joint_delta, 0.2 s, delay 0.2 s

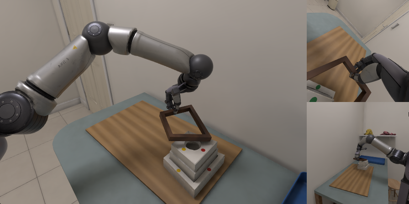R joints 141 44 -96 77 -112 98 42, 156 -585 177, -5 4 -100, 93 37 -4, 9, tips 13 28 105, 18 50 105, 3 49 105, -11 45 102. Torso joints 722. Base. Camera -369 -431 531, 85 -14 -50, -19 -98 -5

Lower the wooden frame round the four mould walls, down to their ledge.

R473543435503617388757491t500516494i499490496m500498499r501497499
